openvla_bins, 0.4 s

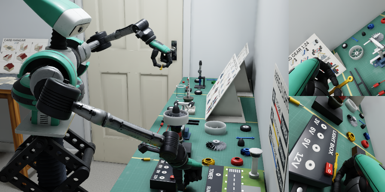R 131 300 1107, 11 97 23, 51 -25 82, 0, tips 17 39 106, 19 51 108, 6 44 68, -10 41 61, -22 40 55. L 85 -130 1627, 3 96 28, -97 -4 23, 0, tips 18 -35 106, 19 -55 107, 7 -45 63, -10 -43 56, -22 -42 51. Base. Camera 617, -2 -96 -29

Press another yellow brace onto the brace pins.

129 130 130 128 128 128 0 128 128 128 128 128 128 128 128 128 128 128 128 129 128 127 128 128 128 128 128 128 0 128 128 128 128 128 128 128 128 128 128 128 128 128 128 128 128 128 128
